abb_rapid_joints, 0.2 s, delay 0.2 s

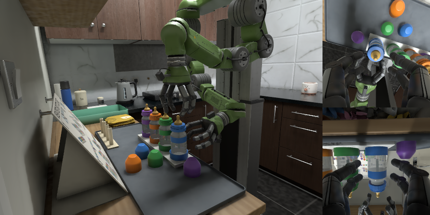R joints -80 13 8 56 77 92 162, 396 221 77, 96 0 -28, 0 100 0, 64, tips 18 -40 147, 18 40 147, -18 40 147, -18 -40 147. L joints 4 -32 93 52 62 -150 163, 451 222 199, 0 -1 -100, 26 -97 1, 56, tips 18 36 147, 18 -36 147, -18 -35 146, -18 35 146. Torso joints 828. Base. Camera 804 759 354, -46 -86 -22, -87 48 -5
T_ROB_R: MoveAbsJ [-80.0,13.3,8.4,56.0,76.6,92.4,161.7], vmax, fine, tool0;
T_ROB_R: g_MoveTo 64.2;
T_ROB_R: Set_thumb [18.2,-40.1,146.7];
T_ROB_R: Set_index [18.4,40.1,147.0];
T_ROB_R: Set_middle [-18.4,40.3,147.0];
T_ROB_R: Set_ring [-18.4,-40.1,146.8];
T_ROB_L: MoveAbsJ [3.8,-31.8,93.0,52.4,61.9,-149.8,163.1], vmax, fine, tool0;
T_ROB_L: g_MoveTo 55.9;
T_ROB_L: Set_thumb [18.4,36.0,146.8];
T_ROB_L: Set_index [18.4,-35.9,146.7];
T_ROB_L: Set_middle [-18.4,-35.4,146.1];
T_ROB_L: Set_ring [-18.4,35.4,146.4];
Set_torso [828.3];
Set_base [0.0,0.0,0.0];

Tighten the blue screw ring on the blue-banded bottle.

T_ROB_R: MoveAbsJ [-74.7,16.3,7.1,53.3,78.1,85.6,164.1], vmax, fine, tool0;
T_ROB_R: Set_thumb [18.2,-40.3,146.7];
T_ROB_R: Set_index [18.4,40.3,147.1];
T_ROB_R: Set_middle [-18.4,40.5,147.0];
T_ROB_R: Set_ring [-18.4,-40.3,146.9];
T_ROB_L: MoveAbsJ [3.9,-30.6,82.7,57.4,55.0,-141.0,156.0], vmax, fine, tool0;
T_ROB_L: g_MoveTo 56.1;
T_ROB_L: Set_thumb [18.3,36.2,146.8];
T_ROB_L: Set_index [18.4,-35.8,146.8];
T_ROB_L: Set_middle [-18.4,-36.5,146.1];
T_ROB_L: Set_ring [-18.4,36.3,146.4];
Set_base [-0.1,-0.1,0.0];
